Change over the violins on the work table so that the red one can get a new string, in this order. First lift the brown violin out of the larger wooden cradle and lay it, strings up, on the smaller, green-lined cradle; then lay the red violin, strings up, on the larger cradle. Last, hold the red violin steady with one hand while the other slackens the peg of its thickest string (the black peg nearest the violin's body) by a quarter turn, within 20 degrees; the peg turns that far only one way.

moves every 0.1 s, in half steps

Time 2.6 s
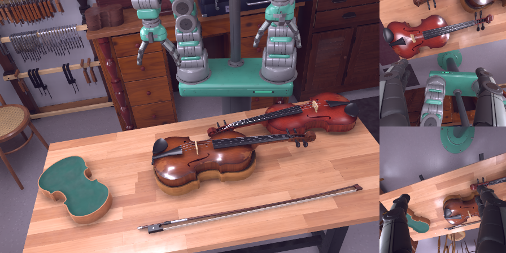C543 R453669521500600500599500486126t500425646i512574647m488574647e461596583 L560663523500600500401500514126t500575645i512426647m488426647e575592584

hold
R503502494500504500500
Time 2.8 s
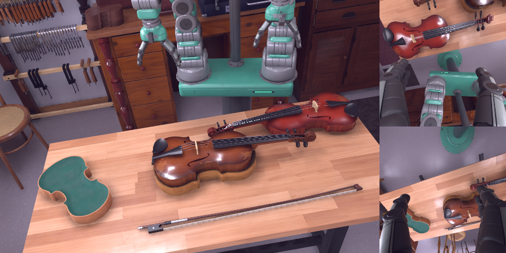C543 R453669521500600500599500486126t500425646i512574647m488574647e461596583 L560663523500600500401500514126t500575645i512426647m488426647e575592584

R510508483500510500500
R521516466500518500500
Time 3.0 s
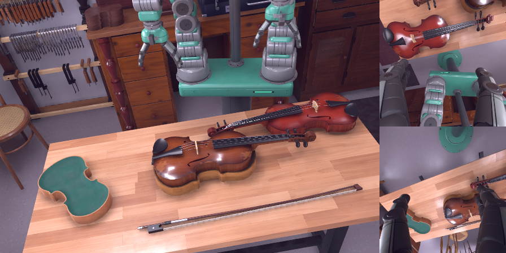C543 R454670518500600500598500481126t500425646i512574647m488574647e462597581 L560663523500600500401500514126t500575645i512426647m488426647e575592584

R531526448502530498500
R541536431504542496500
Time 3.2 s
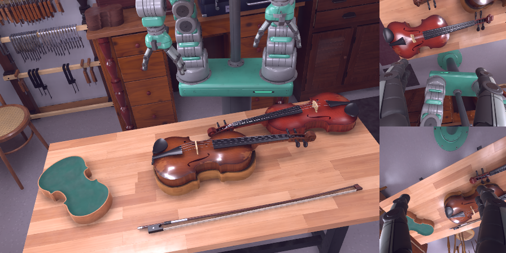C543 R458673512501600502595499468126t500425646i512574647m488574647e464598575 L560663523500600500401500514126t500575645i512426647m488426647e575592584

R550544416503550494500
R557548410503552492500
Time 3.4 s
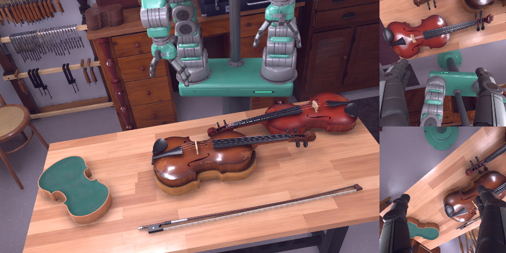C543 R464678502504600503587498450126t500425646i512574647m488574647e467601565 L560663523500600500401500514126t500575645i512426647m488426647e575592584

R557552408503554490500
R557548408503554488500
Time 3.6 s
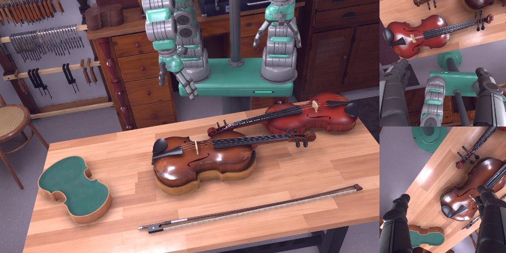C543 R470684492508600503575496434126t500425646i512574647m488574647e469606555 L560663523500600500401500514126t500575645i512426647m488426647e575592584

R557550408504554483500
R555550410502554480500
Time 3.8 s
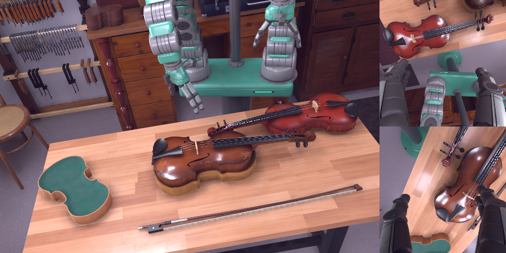C543 R477689482515599503559493420126t500425646i512574647m488574647e469611544 L560663523500600500401500514126t500575645i512426647m488426647e575592584

R553550410500554478500
R551552414497552476500
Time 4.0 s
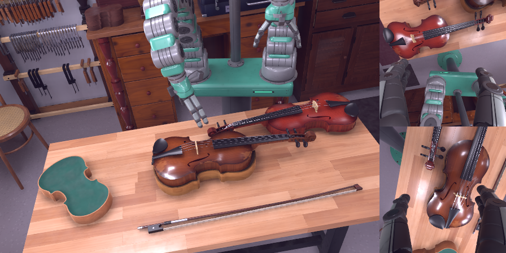C543 R483695472523597500541490410126t500425646i512574647m488574647e468617536 L560663523500600500401500514126t500575645i512426647m488426647e575592584

R550552420495548476500
R541550433494540479500
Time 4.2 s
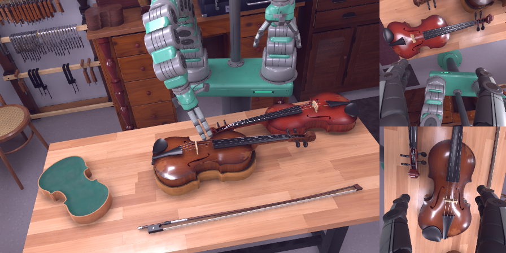C543 R488700463531595494524486404126t500425646i512574647m488574647e467622531 L560663523500600500401500514126t500575645i512426647m488426647e575592584

R529548451494530483500
R517540472497518488500
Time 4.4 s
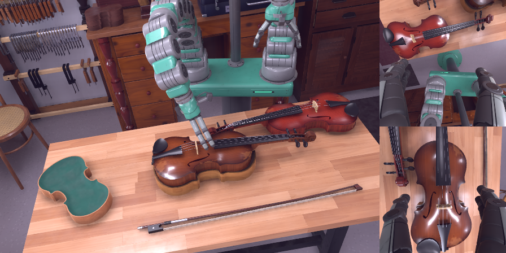C543 R491705458535593490514484402126t500425646i512574647m488574647e466626528 L560663523500600500401500514126t500575645i512426647m488426647e575592584

R509528489498508496500
R502514498
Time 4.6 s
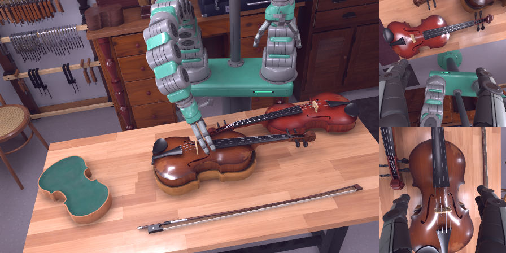C543 R492708458536593489512484402126t500425646i512574647m488574647e466628527 L560663523500600500401500514126t500575645i512426647m488426647e575592584

R500504500
hold
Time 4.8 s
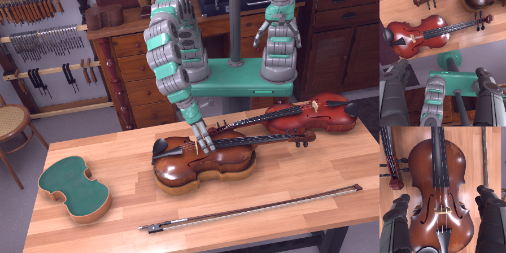C543 R492708458536593488512483402126t500425646i512574647m488574647e466628527 L560663523500600500401500514126t500575645i512426647m488426647e575592584

hold
R500500498
R500508498
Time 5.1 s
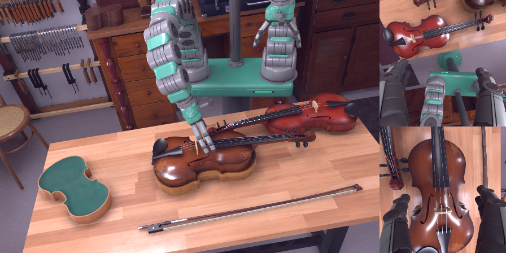C543 R492708458536593488512483402126t500425646i512574647m488574647e466628527 L560663523500600500401500514126t500575645i512426647m488426647e575592584

R500520498
R500536496
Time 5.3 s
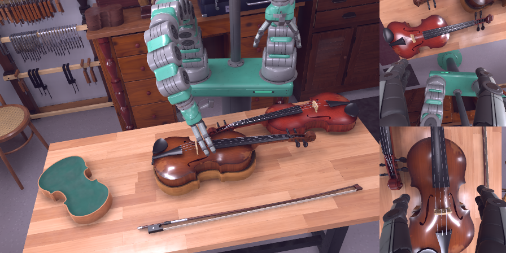C543 R492710457536593488512483402126t500425646i512574647m488574647e466628527 L560663523500600500401500514126t500575645i512426647m488426647e575592584

R500550496
R500558498500498498500
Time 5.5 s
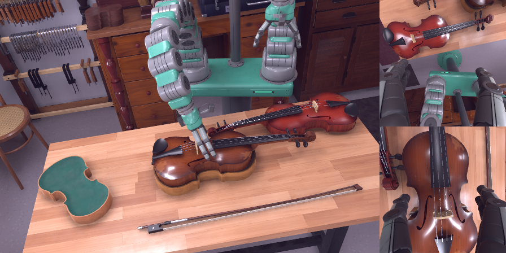C543 R492716457536593488512483402126t500425646i512574647m488574647e466631525 L560663523500600500401500514126t500575645i512426647m488426647e575592584

R498556498
R498550498
